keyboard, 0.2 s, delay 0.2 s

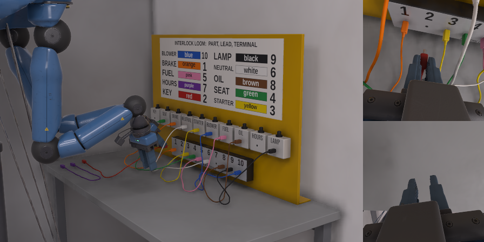R -119 462 1649, 18 97 18, 69 0 -72, 24. L -93 481 2052, 56 73 38, 56 0 -83, 13. Base. Camera 596, 0 18 98, 100 2 0

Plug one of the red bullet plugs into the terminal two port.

L> d10 f9 w6 x12
